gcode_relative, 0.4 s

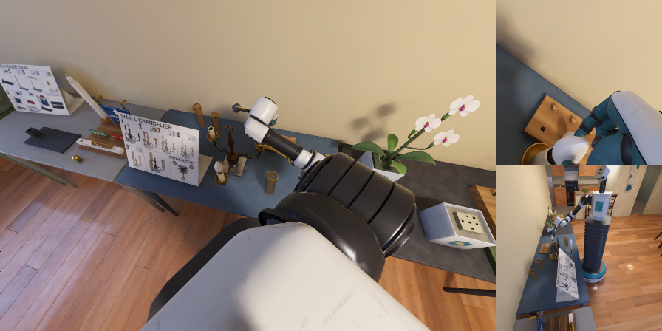R 389 -485 983, 0 0 -100, 50 -87 0, 16, tips 16 25 124, 15 67 125, 7 45 69, -10 41 62, -22 40 56. Base. Head -44 57. Camera 39 -55 1547, 39 -37 -84, -70 -72 0

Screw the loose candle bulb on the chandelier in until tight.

G91 G1 X0.3 Y0.0 Z-0.5 A0.0 B0.0 C0.0 S20.9
M100 (thumb) -13.1 -9.0 2.0
M100 (index) 9.5 8.2 1.5
